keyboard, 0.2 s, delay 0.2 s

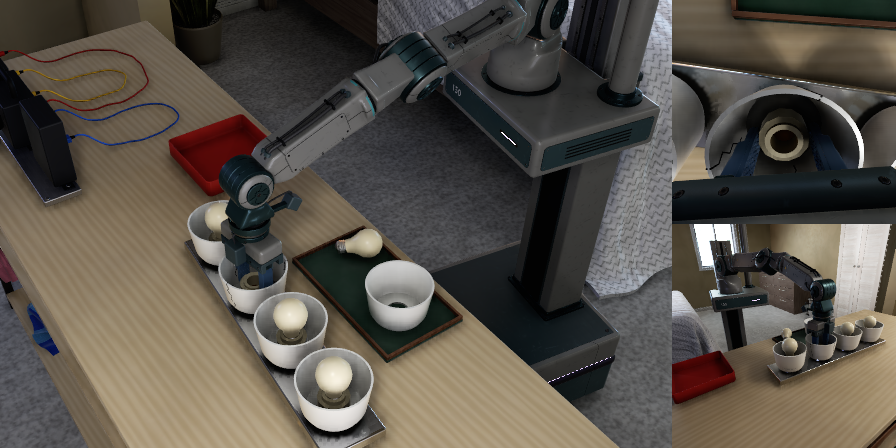R -143 1028 1034, 0 100 -1, 68 -1 -73, 51. Camera 1087, 0 65 76, 100 0 0

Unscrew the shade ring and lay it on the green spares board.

> q24 x6
